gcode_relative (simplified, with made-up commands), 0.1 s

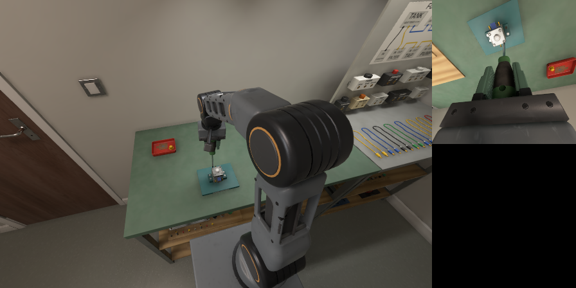R 445 46 240, 0 0 -100, 16 99 0, 32. Base. Head -15 47. Camera 16 146 715, 66 -18 -73, -26 -97 0

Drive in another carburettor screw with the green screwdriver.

G91 G1 X0.1 Y0.1 Z-1.1 A0.0 B0.0 C0.0 S30.4
